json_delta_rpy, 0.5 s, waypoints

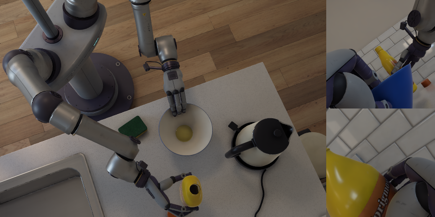R 813 -300 1043, 76 61 -23, 63 -78 0, 91, tips 16 -3 137, 27 105 139, 5 104 138, -17 104 133. L 631 -76 1001, 57 -59 -57, -36 45 -82, 0, tips 17 -38 136, 23 -56 138, 6 -53 135, -12 -53 134. Camera 756 -375 2246, -13 22 -97, 86 51 0

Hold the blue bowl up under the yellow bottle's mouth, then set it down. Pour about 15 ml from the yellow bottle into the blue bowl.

{"right": {"position": {"x": 0.7, "y": -2.7, "z": -27.5}, "rotation": {"roll": 0.1, "pitch": 0.0, "yaw": -0.2}, "grip": 0.72, "thumb": {"thumb_x": 2.3, "thumb_y": 34.1, "thumb_z": 0.0}, "index": {"index_x": -1.0, "index_y": -16.0, "index_z": 1.3}, "middle": {"middle_x": 0.0, "middle_y": -9.5, "middle_z": -0.6}, "ring": {"ring_x": 0.1, "ring_y": -5.7, "ring_z": 0.4}}, "left": {"position": {"x": -0.8, "y": 0.3, "z": -25.4}, "rotation": {"roll": -0.4, "pitch": -0.6, "yaw": 0.0}, "thumb": {"thumb_x": 1.0, "thumb_y": -30.2, "thumb_z": -13.0}, "index": {"index_x": -1.2, "index_y": 14.8, "index_z": -6.4}, "middle": {"middle_x": 0.0, "middle_y": 2.9, "middle_z": -1.8}, "ring": {"ring_x": 0.0, "ring_y": 5.7, "ring_z": -2.9}}}
